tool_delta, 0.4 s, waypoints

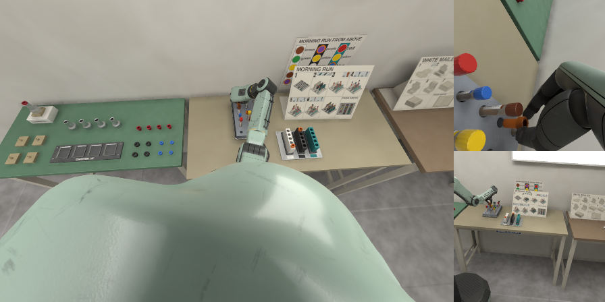R 69 752 685, 7 87 50, -99 0 14, 7, tips 19 37 149, 21 72 151, 8 53 77, -14 51 69. Base. Camera 853, 0 90 43, 100 0 0

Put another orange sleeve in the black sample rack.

R494463451500500500493t501506498i501495499m500500503r500499503 B500500501
